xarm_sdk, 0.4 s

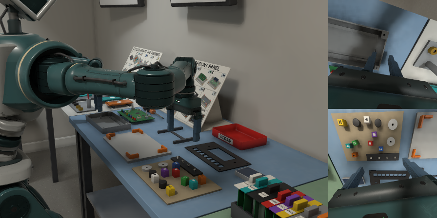R 403 -347 128, -1 1 -100, 0 100 1, 110. L 471 327 50, 0 0 -100, 17 99 0, 34. Base. Camera -311 -1129 507, 61 75 -27, 78 -63 0
right.set_servo_cartesian([402.7, -347.0, 128.4, 179.6, -0.5, -180.0])
right.set_gripper_position(850)
left.set_servo_cartesian([470.7, 326.9, 49.9, 180.0, -0.2, 170.3])
left.set_gripper_position(266)
base.move(0.0, 0.0, 0.0)

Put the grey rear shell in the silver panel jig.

right.set_servo_cartesian([402.7, -347.1, 128.3, 179.7, -0.5, -180.0])
left.set_servo_cartesian([470.9, 326.8, 44.9, 180.0, -0.2, 170.3])
left.set_gripper_position(152)
base.move(-0.1, -0.1, 0.0)
